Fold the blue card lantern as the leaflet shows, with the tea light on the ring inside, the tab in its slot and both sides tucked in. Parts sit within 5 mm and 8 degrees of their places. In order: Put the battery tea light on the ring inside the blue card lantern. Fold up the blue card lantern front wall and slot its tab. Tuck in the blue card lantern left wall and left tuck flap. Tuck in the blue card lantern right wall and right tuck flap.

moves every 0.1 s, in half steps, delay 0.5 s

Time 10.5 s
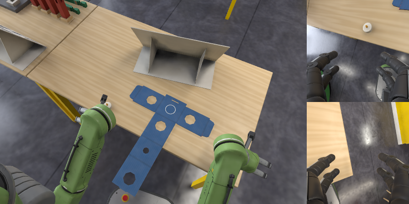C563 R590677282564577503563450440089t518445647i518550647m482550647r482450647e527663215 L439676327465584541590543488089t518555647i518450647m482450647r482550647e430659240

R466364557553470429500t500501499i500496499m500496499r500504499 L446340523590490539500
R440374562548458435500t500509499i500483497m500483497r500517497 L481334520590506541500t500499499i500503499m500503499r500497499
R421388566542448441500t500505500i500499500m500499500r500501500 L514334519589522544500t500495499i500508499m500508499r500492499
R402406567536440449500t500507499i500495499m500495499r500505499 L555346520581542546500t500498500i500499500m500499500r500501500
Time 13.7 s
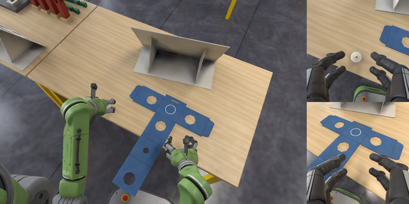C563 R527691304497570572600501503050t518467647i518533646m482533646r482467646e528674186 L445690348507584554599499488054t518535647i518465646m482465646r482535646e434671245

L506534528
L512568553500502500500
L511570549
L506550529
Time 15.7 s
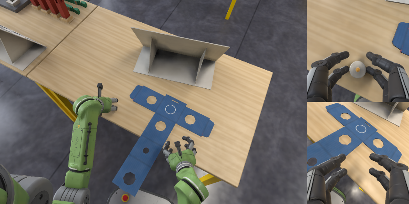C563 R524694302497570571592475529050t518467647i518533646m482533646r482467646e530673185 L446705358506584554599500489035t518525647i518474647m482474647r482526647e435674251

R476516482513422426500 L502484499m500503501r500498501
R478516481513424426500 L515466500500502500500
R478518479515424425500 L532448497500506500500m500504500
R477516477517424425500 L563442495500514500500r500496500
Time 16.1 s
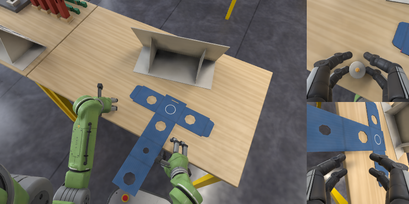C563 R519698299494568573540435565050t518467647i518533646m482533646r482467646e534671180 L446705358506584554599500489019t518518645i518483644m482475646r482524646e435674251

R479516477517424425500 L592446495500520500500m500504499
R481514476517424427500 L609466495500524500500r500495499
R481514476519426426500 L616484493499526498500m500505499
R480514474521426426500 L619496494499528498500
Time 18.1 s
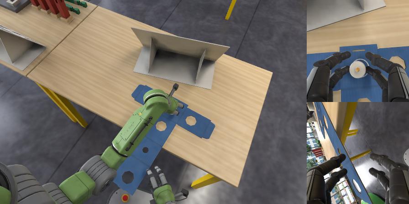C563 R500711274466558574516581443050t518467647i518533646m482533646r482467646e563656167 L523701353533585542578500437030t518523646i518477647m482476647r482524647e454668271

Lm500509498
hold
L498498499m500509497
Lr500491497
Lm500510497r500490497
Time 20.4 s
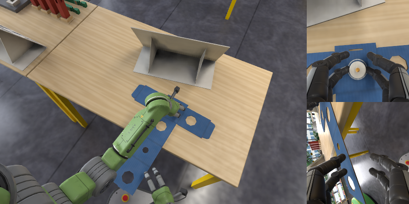C563 R499711273465558573525581447050t518467647i518533646m482533646r482467646e566656168 L525705353534584542577500437039t518528646i518473647m482476646r482524646e454669270

R494498502499502498500 L494432493m500496501r500503501
R494498502499502498500 L491422496499504498500r500503501
R494498500 L471446508501526496500
R490498503500502500500e505500509 L451478524502552493500e472508518
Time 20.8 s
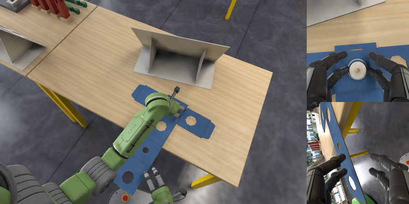C563 R499711274466559574524581447050t518467647i518533646m482533646r482467646e569656171 L525705352534584542577500437045t518531646i518469647m482474645r482526645e454669270

R471500516 L438498532504566491500
R450500530 L437500536503570489500
R443496534 L439504534503568489500
R450490530 L441500535503568489500
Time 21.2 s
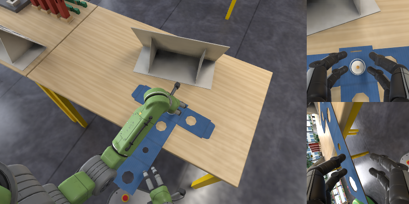C563 R498711274468559574524581446050t518467647i518533646m482533646r482467646e573657176 L524693352535584541577500436046t518531646i518469647m482470647r482530647e454666271

R467488517 L441500533503570489500
R483488507 L443502533504568491500
R494492502 L451522526502556491500
L466544518502542493500
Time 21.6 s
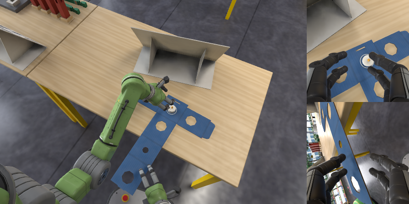C563 R493711277468559574523581446050t518467647i518533646m482533646r482467646e572662183 L514691357553581525544498410046t518531646i518469647m482470647r482531647e448667277

L481558507501524498500
L494554502
L498544499
L499530498
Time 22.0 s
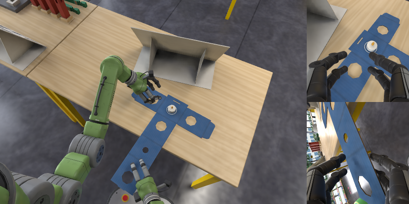C563 R486709282469559574523581446050t518467647i518533646m482533646r482467646e567667189 L502691363565576497497499400046t518531646i518469647m482470647r482531647e444661292

L499516498
Lm500499500
Lm500499500
hold
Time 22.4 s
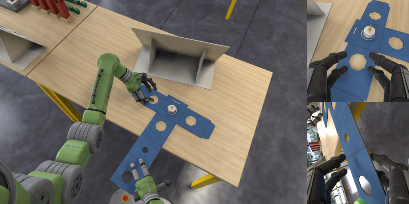C563 R485709282468559574523581446050t518467647i518533646m482533646r482467646e566667189 L497702366565574484476500403046t518531646i518469647m482470647r482531647e443659300

R498496501498500501500t500504499i500498500m500498500r500502500 Lr500499501
R496476501493502504500t500506499i500495500m500495500r500505500 L499514496
R499452504484504511500 Lm500498501r500498501
R507430510469506521500t500504500i500495500m500495500r500505500
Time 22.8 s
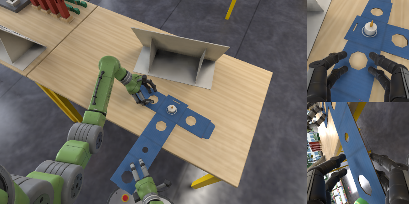C563 R485708282468559574523581446050t518467647i518533646m482533646r482467646e566667189 L497704366565574485477501403046t518531646i518469647m482470646r482532646e443659300

R513418517457506531500t500504500i500495500m500501500r500505500
R515408523450508537500t500504500i500495500m500501500r500505500 Lm500497501
R517402533447510542500t500504500i500495500r500504500 Lr500498501
R523400539454508544500t500504500i500496500r500504500 Lr500498501
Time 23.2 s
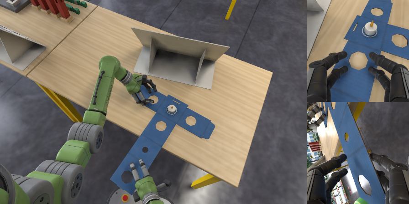C563 R485707282468560573522580444045t518470646i518531646m482531646r482469646e566667189 L498704366565574485477500403046t518531646i518469647m482470646r482532646e443659300

R529406544472502547500t500504500i500495500r500504500e415492582 Le499508496
R532416547487498551500t500504500i500496500r500504500
R535424551497494557500t500504500i500501500r500504500 Lm500497500
R537430552502492560500t500504500i500501500r500504500
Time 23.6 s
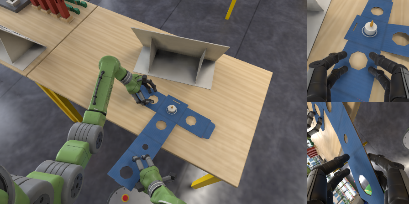C563 R487692284459571558504564424033t518476646i518525646m482529646r482475646e546670182 L497704366565574485477500403046t518531646i518469647m482470647r482531646e443659300

R542432555507496562500t500504500r500504500
R547438558510502566500t500504500r500504500
R550446561512508565500t500504500r500504500
R553452564511512563500t500504500r500504500 Lm500497501r500497501
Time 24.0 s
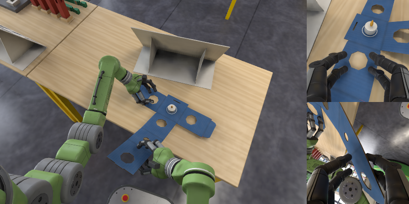C563 R492672292437564544484544412024t518481646i518521647m482530646r482480646e527670198 L497704366565574485477500403046t518531646i518469647m482470647r482532647e443659300

R554460568507514562500t500504500r500504500
R549470565501512556500t500504500r500505500
R535480552494508539500t500504500r500505500 Lr500497500
R530486550485504527500t500504500r500505500
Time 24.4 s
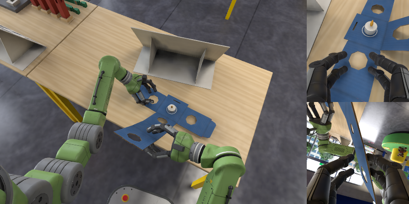C563 R500657302415529543468537413021t518486646i518523647m482530646r482484646e525671211 L497704366565574484477500403046t518531646i518469647m482469646r482531647e443659300

R539486564472502524500t500503500r500505500
R549488578462502527500t500501499i500495498m500496499r500503498
R552494581454502529500t500507496i500484495m500484496r500512493
R551504579452502530500t500515491i500472488m500473491r500522486
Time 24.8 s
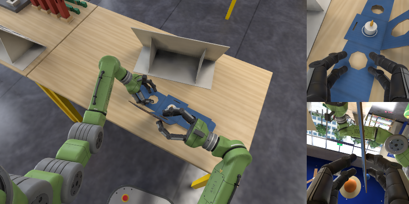C563 R511648316414490551449524418016t518491646i518523647m482530646r482489646e529674219 L497704366565574484477500403046t518531646i518469647m482469646r482531647e443659300

R545510573452502530500t500519488i500469484m500469487r500526482
R541520565452502530500i500474487m500477490r500520487 Lm500496501
R537528558452502530500i500475487m500478490
R531536554450502530500
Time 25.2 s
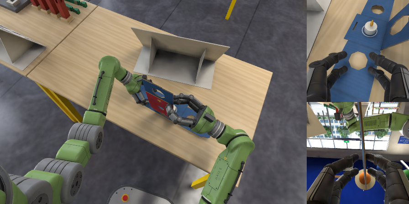C563 R519644328418483554445499416011t518495646i518522647m482529646r482495646e535673229 L497704366565574485477500403046t518531646i518469647m482469646r482531646e443659300

R525542547452502528500 Lr500496501
R521548540452500528500r500519487
R521548538452500530500
R520550536452502530500
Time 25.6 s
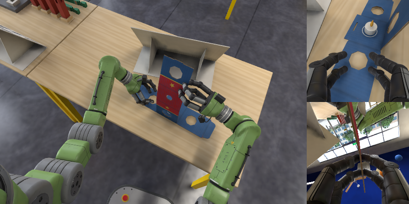C563 R529646344421484560450460423000t518500643i518513643m482517643r482503641e541669241 L497704366565574485477500403046t518531646i518469647m482469646r482532646e443659300

R519552532452502528500
R516554527452502528500 Lm500496501
R512554522450500530500
R509552516450500530500
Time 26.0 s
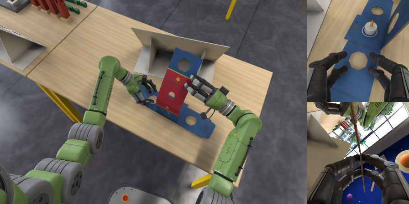C563 R536653354424488564462428442000t518500643i518513644m482517643r482503641e545667247 L497704366565574485477500403046t518531646i518469647m482469646r482531647e443659300

R506550513452500528500r500518488
R504542507454502527500
R501536504454500529500 Lr500496500
R498530501452500530500
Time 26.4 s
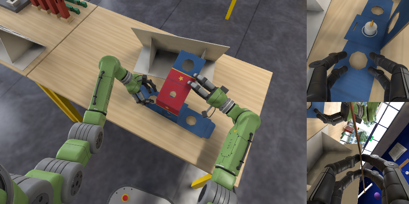C563 R541663360427494568481407470000t518500643i518513644m482517643r482503641e548665251 L497704366565574485477500403046t518531646i518469647m482469646r482531647e443659300

R498526499452500530500
R495522495452500530500
R494518493453500532500 Lm500495501
R493514491453500532500
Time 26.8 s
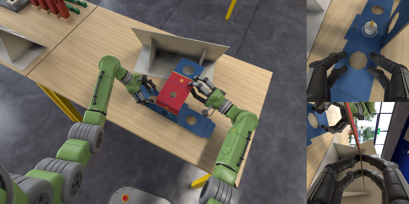C563 R542673363428501569502400503000t518500643i518513644m482517643r482504641e549664254 L497704366565574484477500403046t518531646i518469647m482469647r482531647e443659300

R493514491453498532500r500517489
R491510490453498532500
R490506488453498532500
R488504487453498532500 Lr500495500
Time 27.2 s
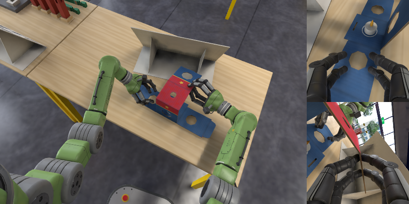C563 R542679363427508568523409535000t518499643i518512644m482517643r482504641e549663254 L497704366565574485477500403046t518531646i518469647m482469647r482531647e443659300

R488502487453500532500
R488502487453500532500
R488500487453498532500
R489498489457498531500r500516490
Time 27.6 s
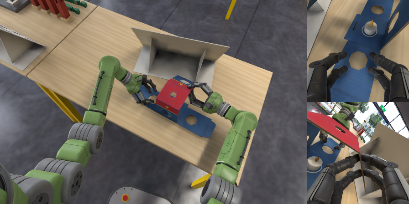C563 R541682361425513565541433562000t518499643i518512644m482517643r482504641e550661255 L497704366565574485477500403046t518531646i518469647m482469646r482531647e443660300

R491498490462498527500
R492498492472498520500
R495498497487500512500
R496500499495500505500
